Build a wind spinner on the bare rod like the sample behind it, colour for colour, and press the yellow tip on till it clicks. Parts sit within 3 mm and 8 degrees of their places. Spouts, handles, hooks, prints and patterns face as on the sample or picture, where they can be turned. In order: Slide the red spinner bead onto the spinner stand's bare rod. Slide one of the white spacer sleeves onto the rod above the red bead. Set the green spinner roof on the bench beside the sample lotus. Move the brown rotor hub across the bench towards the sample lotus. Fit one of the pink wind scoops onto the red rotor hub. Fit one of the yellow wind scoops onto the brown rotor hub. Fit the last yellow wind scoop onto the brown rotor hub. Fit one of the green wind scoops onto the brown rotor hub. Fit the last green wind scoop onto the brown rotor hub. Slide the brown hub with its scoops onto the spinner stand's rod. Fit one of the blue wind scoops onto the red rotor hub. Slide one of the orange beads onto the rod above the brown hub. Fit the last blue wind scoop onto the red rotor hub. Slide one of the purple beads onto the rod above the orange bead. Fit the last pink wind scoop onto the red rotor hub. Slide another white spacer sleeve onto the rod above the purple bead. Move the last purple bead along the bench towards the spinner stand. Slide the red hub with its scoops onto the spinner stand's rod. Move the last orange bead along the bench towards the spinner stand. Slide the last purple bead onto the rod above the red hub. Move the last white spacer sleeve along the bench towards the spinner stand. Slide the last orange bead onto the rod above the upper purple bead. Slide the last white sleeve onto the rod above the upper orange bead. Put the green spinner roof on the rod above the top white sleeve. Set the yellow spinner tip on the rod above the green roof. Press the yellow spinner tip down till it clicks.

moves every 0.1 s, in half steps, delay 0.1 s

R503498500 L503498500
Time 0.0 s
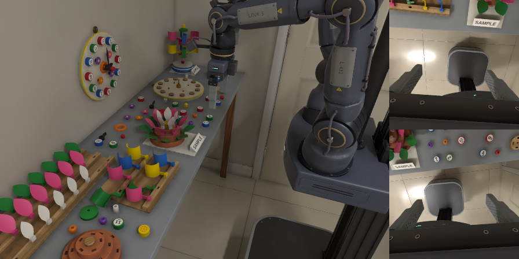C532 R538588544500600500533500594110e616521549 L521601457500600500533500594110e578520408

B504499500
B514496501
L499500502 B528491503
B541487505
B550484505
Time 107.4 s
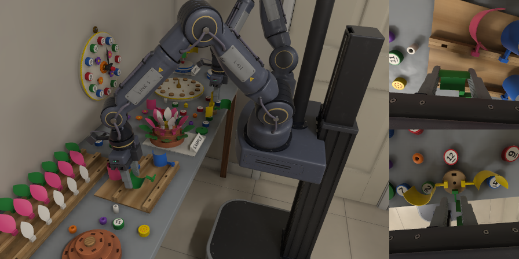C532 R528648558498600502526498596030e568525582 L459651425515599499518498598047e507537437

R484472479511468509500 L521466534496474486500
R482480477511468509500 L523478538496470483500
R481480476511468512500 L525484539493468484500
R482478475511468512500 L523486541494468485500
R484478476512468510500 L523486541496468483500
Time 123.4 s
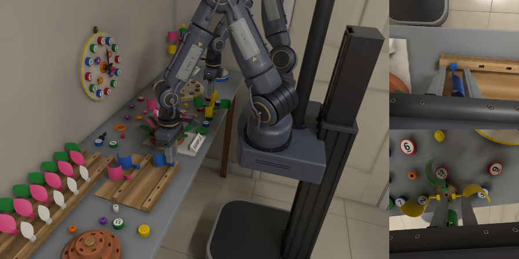C532 R525646570500600499534500594035e574527590 L487656454506600497466500406029e518530472

R523514532
R510520513
R503514503
hold
hold
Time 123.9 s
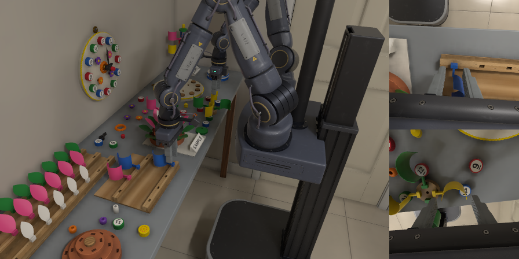C532 R530649576500600500534500594060e575528591 L486656454506600497466500406029e518530472

hold
hold
R503510500
R503522500500502500500
R503532500
R500534500500502500500
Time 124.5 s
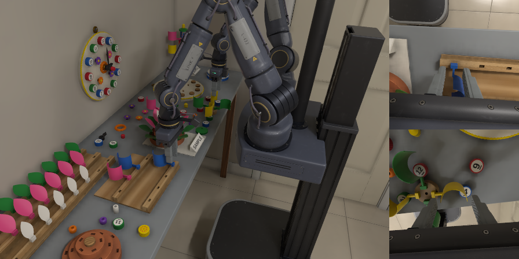C532 R530652577500600500534500594060e570530592 L487656454506600497466500406029e518530472

R500532500
R501524498
R503512500
R503502500
hold
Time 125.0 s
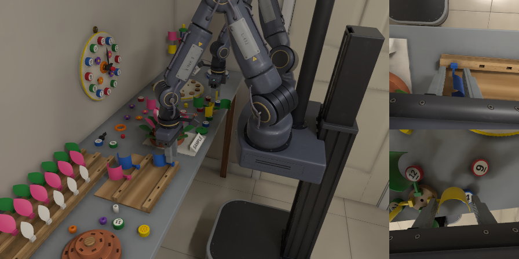C532 R530659577500600500535500594060e565532593 L487656454506600497466500406029e518530472

R501500498500500500460
R501500498500500500460
R501498498500500500460
hold
hold
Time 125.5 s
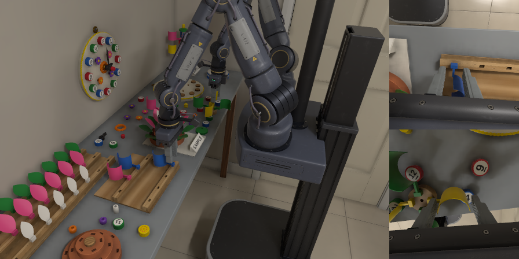C532 R530659576500600500535500594050e565532593 L487656454506600497466500406029e518530472

R500500500500500500460
R500500500500500500490
R503500500500500500490
R503498500500500500490
hold
hold
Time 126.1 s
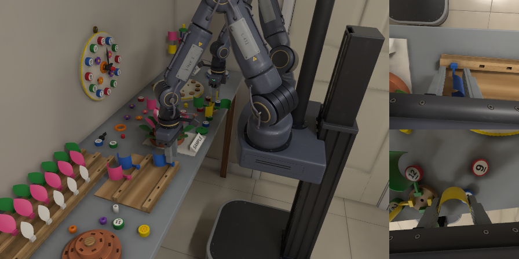C532 R530659577500600500535500594049e565532593 L487656454506600497466500406029e518530472

hold
R501500498
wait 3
R501488498
R500476500
R503460503500502500500
R504444511500504500500
